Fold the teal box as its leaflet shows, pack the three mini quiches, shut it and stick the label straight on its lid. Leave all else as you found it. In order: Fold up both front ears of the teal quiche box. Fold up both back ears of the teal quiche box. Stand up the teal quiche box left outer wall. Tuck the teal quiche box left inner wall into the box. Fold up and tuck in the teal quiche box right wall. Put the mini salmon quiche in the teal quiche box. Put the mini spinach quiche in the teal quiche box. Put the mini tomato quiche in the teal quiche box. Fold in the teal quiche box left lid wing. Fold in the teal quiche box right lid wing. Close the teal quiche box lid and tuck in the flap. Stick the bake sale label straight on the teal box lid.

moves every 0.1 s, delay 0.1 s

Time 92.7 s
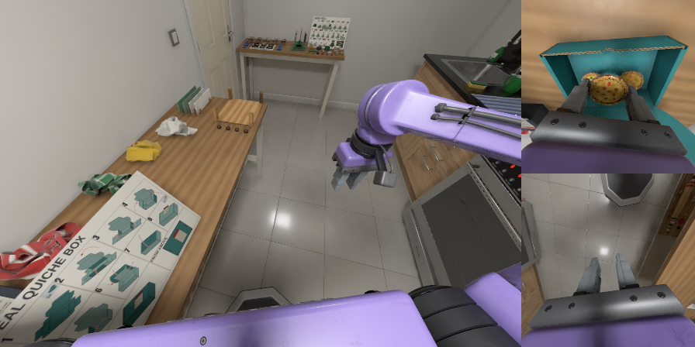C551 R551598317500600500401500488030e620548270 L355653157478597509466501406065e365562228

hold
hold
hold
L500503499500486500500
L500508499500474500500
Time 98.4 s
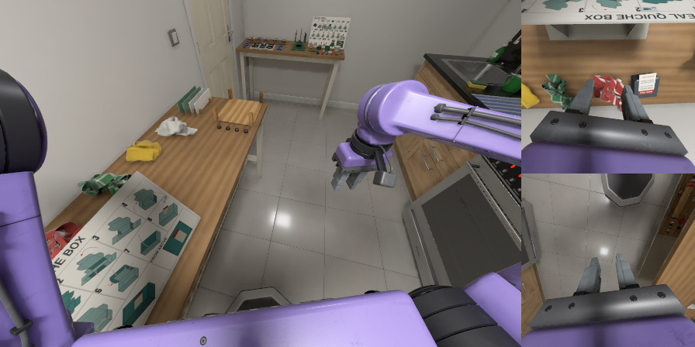C551 R551598317500600499401500488030e620548270 L358601287494600501455498411050e440520275

L531495543499505498496
L545494559499507498500
L553494564498507497497
L556495561499507497500
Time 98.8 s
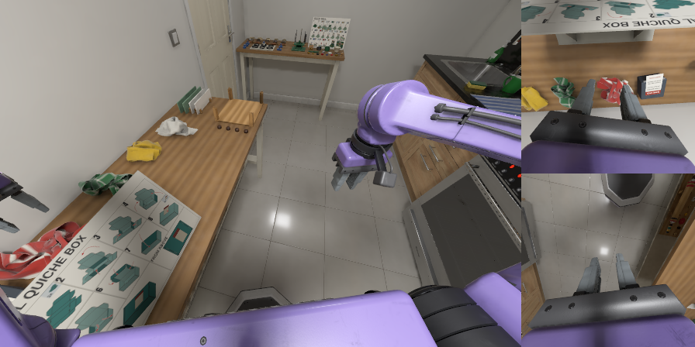C551 R551598318500600500401500488030e620548270 L365600298495600500451498413046e441516268

L555497555499507496500
L552498549499508496500e511502500
L549498545499508495496e503499498
L545498541499508495500e497498497
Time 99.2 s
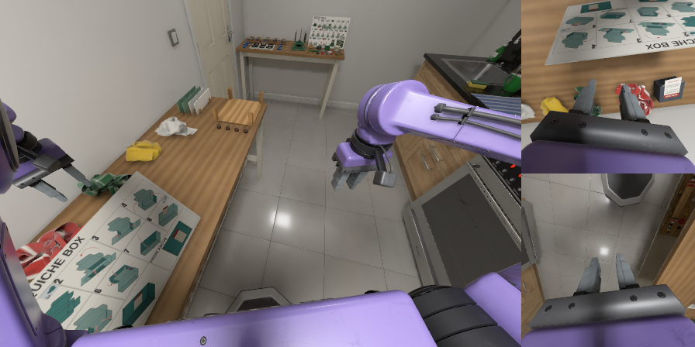C551 R551598317500600500401500488030e619548270 L381598315498600499445498417044e447517269

L540498536499507496500e492497497
L528498525499505497500e492497498
L516499514
hold
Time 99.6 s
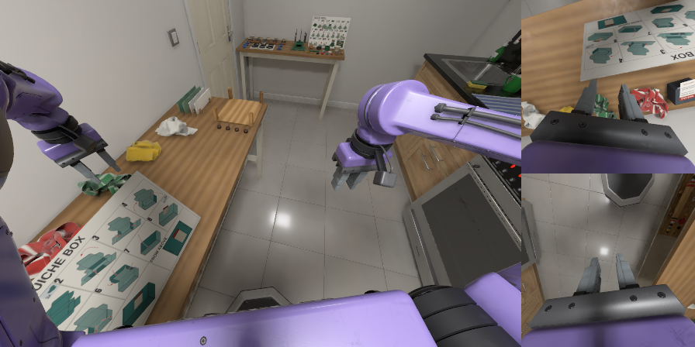C551 R551598317500600500401500488030e619548270 L394598327501600497439499421040e446517268

hold
hold
hold
B499500499
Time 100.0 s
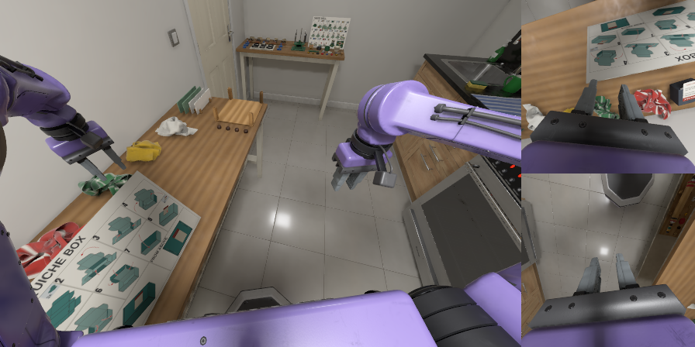C551 R551598317500600500401500488030e620548270 L395598328502600497438499422040e445517269

B494500495
B483500487
B470500479
B458501475
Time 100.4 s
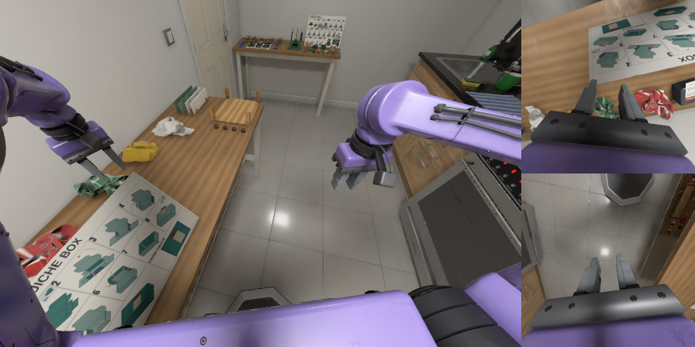C551 R551599317500600499401500488030e620548268 L396598328503600497438499422040e446516267

R502498493 L502496494 B449501469
B441501461
R500499498 L500499499 B436501456
B433502451
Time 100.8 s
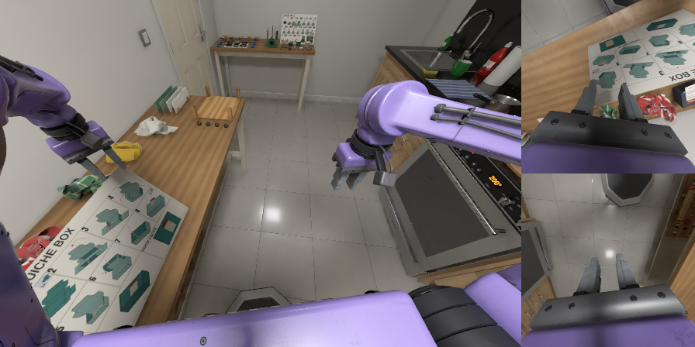C551 R551599317500600499401500488030e619548270 L395598328502600497438499422040e445517268

B433502449
B435502451
B440501455
B447501459
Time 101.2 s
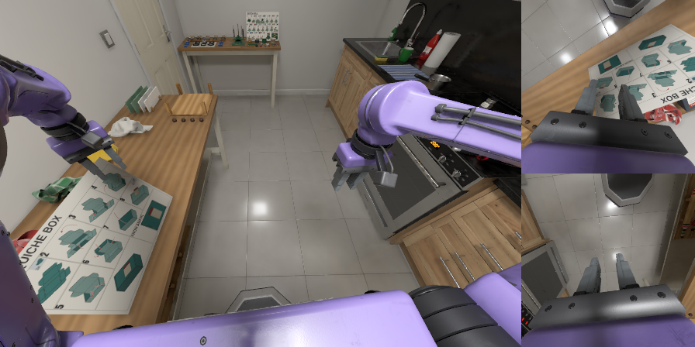C551 R551598317500600500401500488030e619548270 L396598328502600497438499422040e445517269

B456500466
B467500473
B480499483
R498501504 L498502503
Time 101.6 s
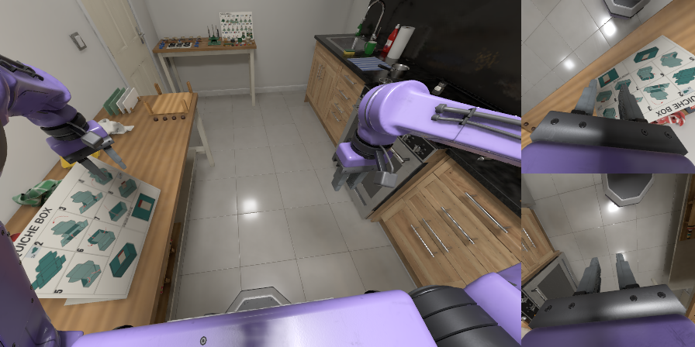C551 R551598318500600500401500488030e620549271 L396597329502600498438500422040e445517270

B499499500
B501499507
B501499514
B501499522
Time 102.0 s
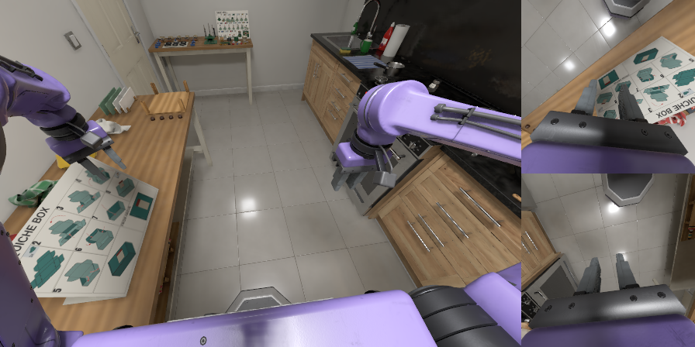C551 R551599317500600499401500488030e620548269 L395598328502600497438499422040e445517268

B500499528
L499499498 B500499535
B500499541
B501499547
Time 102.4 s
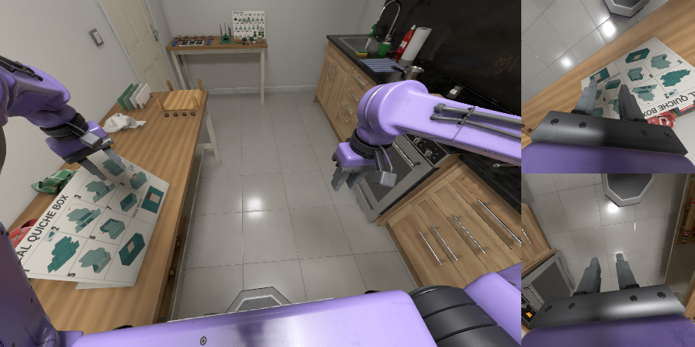C551 R551598318500600500401500488030e619548270 L395598328502600497438499422040e445517269

B501499552
R499500500 L499500499 B501499558
B501499563
B501499567
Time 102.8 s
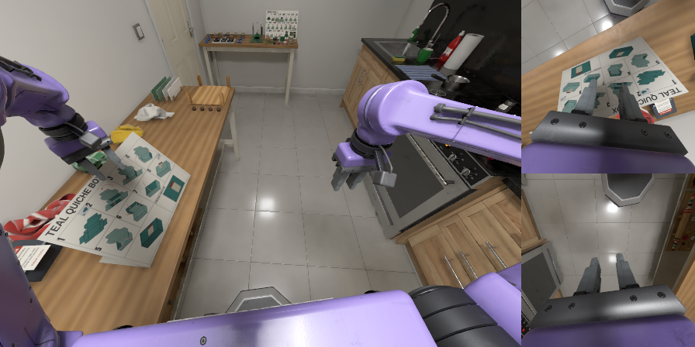C551 R551598317500600499401500488030e619548270 L395598328502600497438499422040e445517268

B501499571
R499500500 B501499575
B502499579
L499500499 B502499582
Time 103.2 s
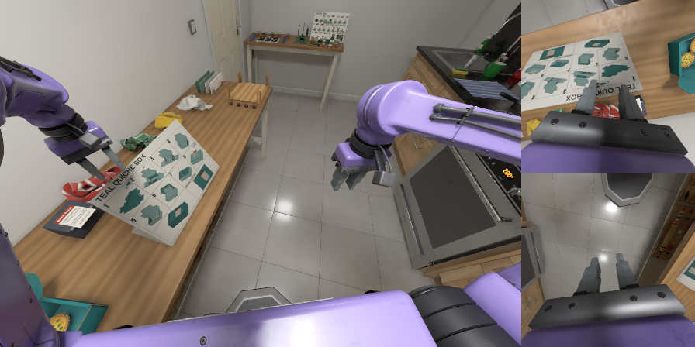C551 R551599318500600499401500488030e619548270 L395598328502600497438499422040e445517268

B502499585
B502499587
B502499588
L500500499 B502499590
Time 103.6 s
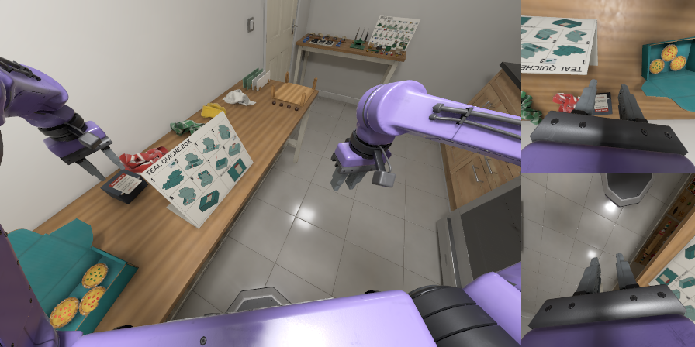C551 R550599318500600499401500488030e619548270 L395598328503600497438499422040e445517268

B502499591
B502499591
B502499590
B502499590
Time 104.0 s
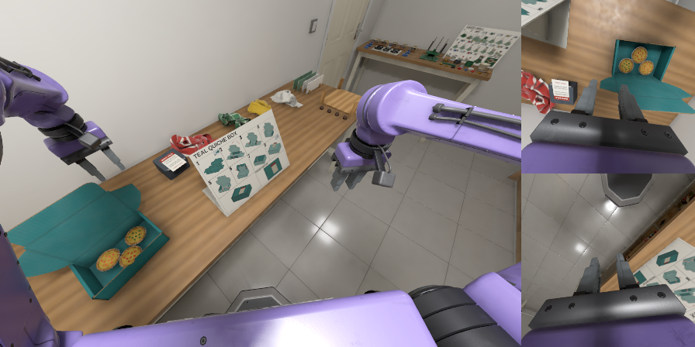C551 R550599318500600499401500488030e619548270 L395598328503600497438499422040e445516268

B502499589
B502499587
B503499585
B503499582
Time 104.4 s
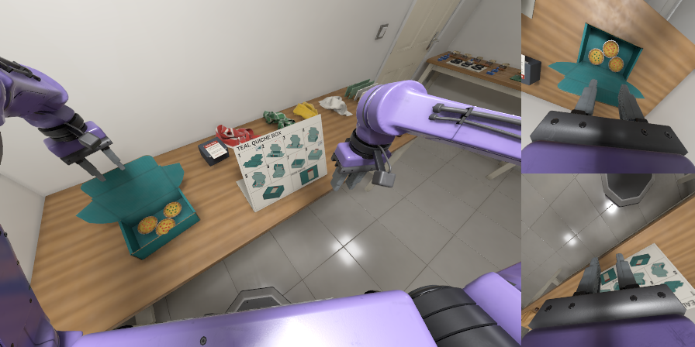C551 R551599318500600499401500488030e619548270 L395598328503600497438499422040e445516268

B502499580
B502499576
B502499572
B502498567
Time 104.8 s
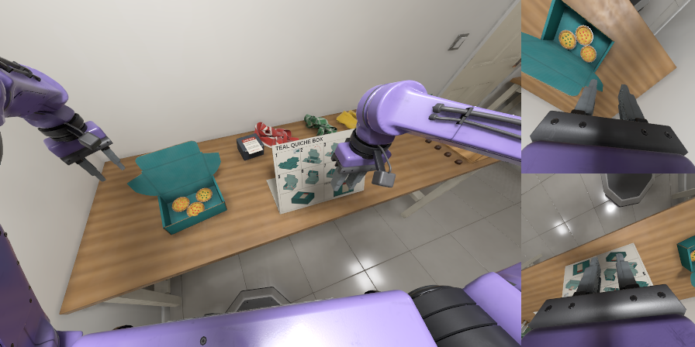C551 R551599317500600499401500488030e619548270 L395598328503600497438499422040e445516268

B502498563
L501500500 B502498557
B502498553
B502498548
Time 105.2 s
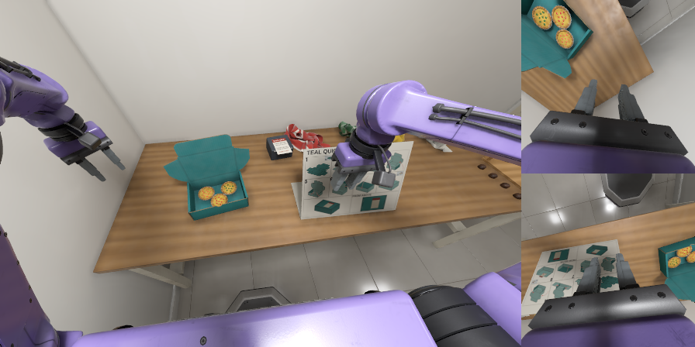C551 R551598318500600499401500488030e619548270 L395598328503600497438500422040e445516268

B502498541
B502498535
R501500500 L501499501 B501498529
B501498523
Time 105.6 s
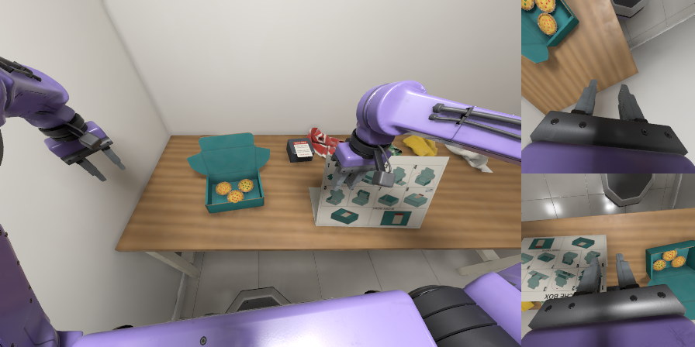C551 R551598318500600499401500488030e620548270 L395598328503600497438500422040e445516268

B501498516
R501499499 L501500500 B501498509
hold
R501500499
